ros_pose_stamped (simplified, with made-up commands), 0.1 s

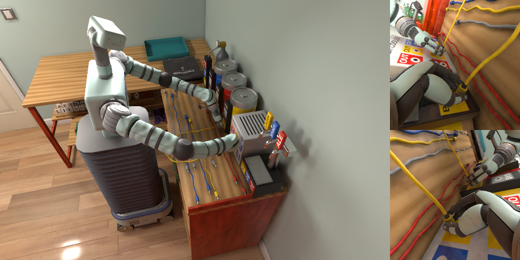R 595 -220 51, 33 0 -95, 2 100 0, 13, tips 13 25 104, 21 52 105, 5 51 105. L 594 -32 56, 37 2 -93, -3 100 1, 13, tips 14 -25 105, 22 -51 106, 6 -50 105. Base. Camera 206 -1023 1114, 15 67 -72, 97 -23 -1
right_pose: {position: {x: 0.5949, y: -0.2196, z: 0.0509}, orientation: {x: 0.008, y: 0.986, z: -0.001, w: 0.165}}
right_gripper: {position: 0.0133}
right_thumb: {thumb_x: 0.0131, thumb_y: 0.0254, thumb_z: 0.1043}
right_index: {index_x: 0.0206, index_y: 0.0517, index_z: 0.1055}
right_middle: {middle_x: 0.0054, middle_y: 0.0510, middle_z: 0.1052}
left_pose: {position: {x: 0.5945, y: -0.0325, z: 0.0556}, orientation: {x: -0.016, y: 0.982, z: 0.006, w: 0.190}}
left_gripper: {position: 0.0126}
left_thumb: {thumb_x: 0.0145, thumb_y: -0.0249, thumb_z: 0.1047}
left_index: {index_x: 0.0217, index_y: -0.0506, index_z: 0.1062}
left_middle: {middle_x: 0.0059, middle_y: -0.0496, middle_z: 0.1048}
base: {forward: 0.0000, left: 0.0000, turn_left: 0.000}

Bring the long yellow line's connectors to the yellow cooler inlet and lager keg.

right_pose: {position: {x: 0.5864, y: -0.2211, z: 0.0476}, orientation: {x: -0.033, y: 0.985, z: -0.004, w: 0.171}}
right_gripper: {position: 0.0155}
right_thumb: {thumb_x: 0.0131, thumb_y: 0.0244, thumb_z: 0.1043}
right_index: {index_x: 0.0206, index_y: 0.0537, index_z: 0.1055}
right_middle: {middle_x: 0.0054, middle_y: 0.0529, middle_z: 0.1052}
left_pose: {position: {x: 0.5856, y: -0.0311, z: 0.0524}, orientation: {x: 0.029, y: 0.982, z: 0.008, w: 0.187}}
left_gripper: {position: 0.0151}
left_thumb: {thumb_x: 0.0145, thumb_y: -0.0239, thumb_z: 0.1047}
left_index: {index_x: 0.0213, index_y: -0.0521, index_z: 0.1060}
left_middle: {middle_x: 0.0057, middle_y: -0.0511, middle_z: 0.1046}
base: {forward: 0.0002, left: 0.0000, turn_left: 0.000}
